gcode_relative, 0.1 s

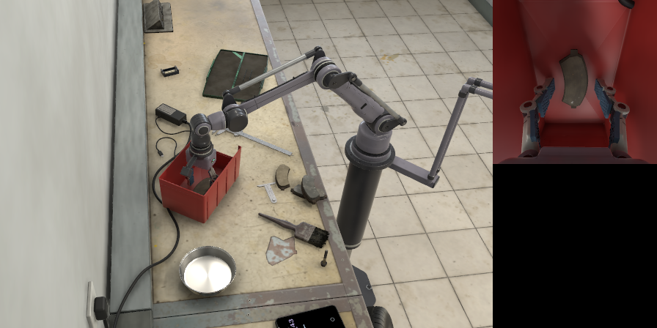R 502 -323 29, 1 0 -100, 16 -99 0, 66. Camera 1392 443 1247, -60 -41 -69, -59 81 4

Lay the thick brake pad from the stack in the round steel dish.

G91 G1 X0.1 Y-0.1 Z17.3
